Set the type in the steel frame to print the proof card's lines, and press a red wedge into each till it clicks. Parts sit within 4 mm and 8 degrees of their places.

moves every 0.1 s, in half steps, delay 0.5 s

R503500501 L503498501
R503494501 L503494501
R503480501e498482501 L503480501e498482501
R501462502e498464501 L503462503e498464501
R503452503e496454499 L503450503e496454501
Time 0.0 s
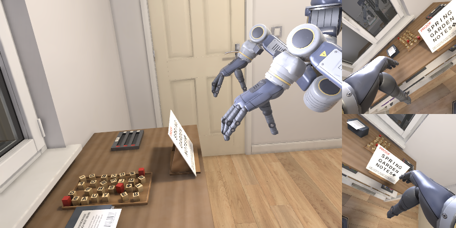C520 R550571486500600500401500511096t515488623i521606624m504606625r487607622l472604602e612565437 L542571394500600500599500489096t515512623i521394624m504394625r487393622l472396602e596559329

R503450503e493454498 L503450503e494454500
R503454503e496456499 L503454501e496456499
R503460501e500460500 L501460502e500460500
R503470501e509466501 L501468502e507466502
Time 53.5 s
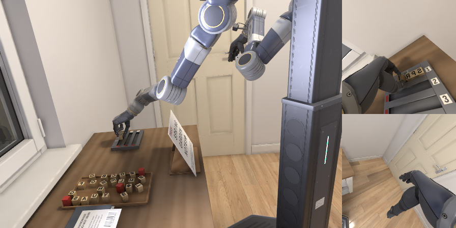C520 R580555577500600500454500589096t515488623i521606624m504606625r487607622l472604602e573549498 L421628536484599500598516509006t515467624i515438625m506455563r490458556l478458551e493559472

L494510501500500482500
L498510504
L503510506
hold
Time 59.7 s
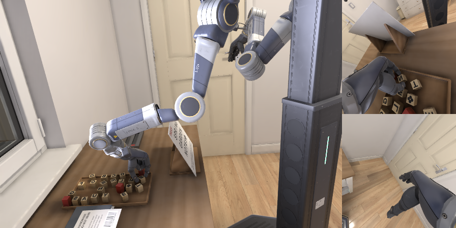C520 R580555577500600500454500589096t515488623i521606624m504606625r487607622l472604602e573549498 L457631445500600500426500433013t514473624i515434625m506456574r490460566l479461559e508564431

Lt500501500i499500500
Lt500496499i500505499m500500499
Lt501490497i502511497m500500497r500500497l500500498
Lt501485495i502515495l501500497
L504498498500498500500m500500497r500500497
L504480498500494502500t501485496i502514495m500500497r500500497l501499497
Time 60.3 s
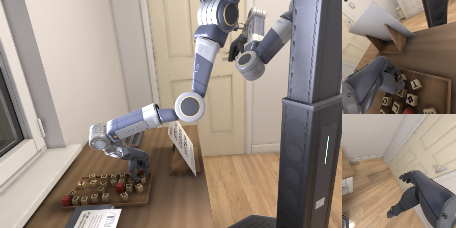C520 R580555577500600500454500589096t515488623i521606624m504606625r487607622l472604602e573549498 L457631445500600500426500433008t515470624i515437625m506456574r490460566l479461559e508564431

L502456502500488502500m500500497
L490438527500466502500m500500497r500500497l500500498
L477432558500440504500m500500497r500499497l500500498e526526546
L466450588503424506500e529534574
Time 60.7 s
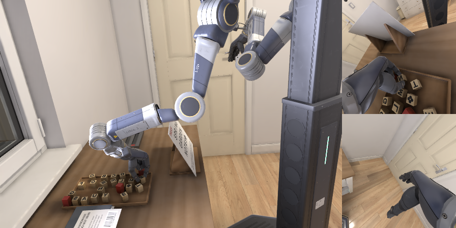C520 R580555577500600500454500589096t515488623i521606624m504606625r487607622l472604602e573549498 L457631445500600500426500433006t515468624i515438625m506456572r490460564l479461558e508564431

L460478604503416506500m500500497r500499498l500499498e535530573
L456494613503414506500
L454498615505414506500m500500497r500499498
L454500615507414507500
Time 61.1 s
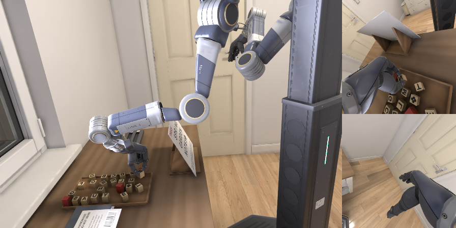C520 R580555576500600500454500589096t515488623i521606624m504606625r487607622l472604602e573549498 L456623447499600500436499423006t515468624i515439625m506456568r490460560l479460555e511565431

L454500615507414509500m500499498l500499499
L456500611507420509500r499499499
L459498604509426509500
L463498596509430507500e500500522
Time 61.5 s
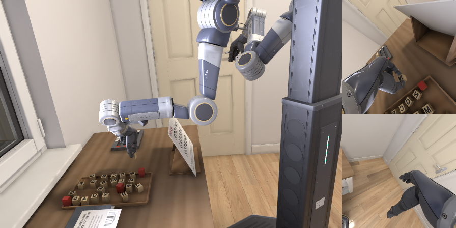C520 R580555577500600500454500589096t515488623i521606624m504606625r487607622l472604602e573549498 L447617469496600499491499400006t515468624i515439625m507456565r490459558l479460552e518572446

L466498590509436507500e487498531
L466498588507440507500e475496538
L466502588507440507500e467492551
L466506590509438507500e462486570
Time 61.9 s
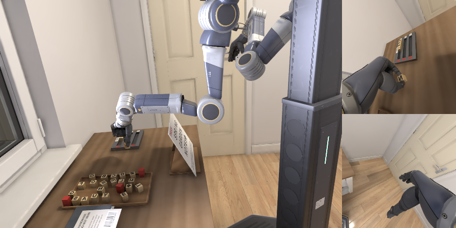C520 R580555577500600500454500589096t515488623i521606624m504606625r487607622l472604602e573549498 L437617493492600499552503414006t515468624i515439625m507455562r490458556l478459551e526574453

L470514585509440507500e461480582
L482526562507452507500
L493532535505468506500
L499522514
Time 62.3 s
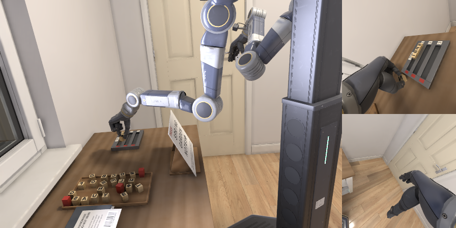C520 R580555577500600500454500589096t515488623i521606624m504606625r487607622l472604602e573549498 L429617512489599500586509450006t515468624i515439625m507455562r490457556l478458551e523573459

hold
L502498500500500500500
hold
hold
